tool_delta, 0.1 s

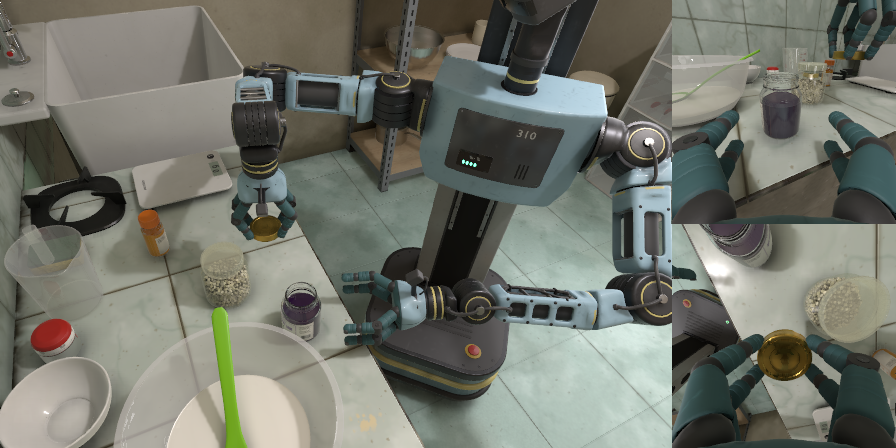R -106 595 596, 0 100 1, -99 0 -14, 42, tips 20 -28 130, 19 30 131, -19 30 131, -19 -29 131. L 55 674 471, -99 11 -2, -2 0 100, 93, tips 18 55 131, 19 -55 131, -19 -55 131, -19 55 131. Camera 731, 3 70 71, 100 -4 0

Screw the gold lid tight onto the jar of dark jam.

R564502497500501429485t499523492i500463485m500463484r500535486 L500500500500500500501t500500500i500500500m500500500r500500500
